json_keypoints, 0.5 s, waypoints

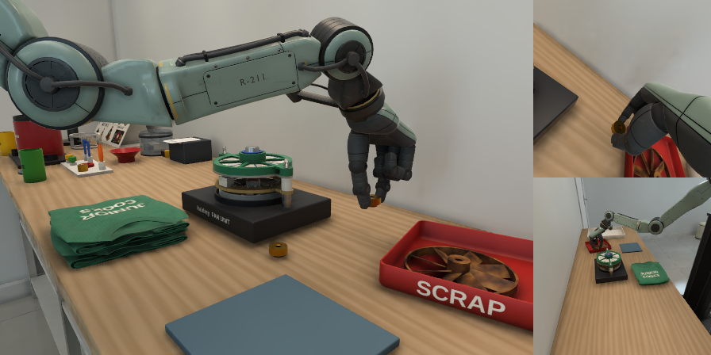R 676 -420 81, 1 -1 -100, 98 -18 1, 13, tips 19 32 148, 21 76 150, 8 53 81, -13 49 72. Base. Camera 81 -676 269, 75 62 -24, 63 -77 -2
{"arm": {"points": [674.8, -419.1, 201.3, 659.6, -416.7, 81.1, 692.1, -422.7, 81.4], "thumb": [19.3, 32.1, 148.3], "index": [20.8, 75.7, 149.7], "middle": [8.2, 52.7, 80.6], "ring": [-13.4, 49.3, 71.6]}, "base": [0.0, 0.0, 0.000]}

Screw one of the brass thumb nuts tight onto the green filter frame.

{"arm": {"points": [666.3, -386.8, 306.9, 657.0, -385.3, 186.8, 676.7, -388.9, 187.0], "thumb": [19.8, 40.7, 146.5], "index": [21.8, 67.7, 147.7], "middle": [8.2, 53.7, 76.3], "ring": [-13.4, 50.3, 68.4]}, "base": [0.1, 0.0, 0.000]}
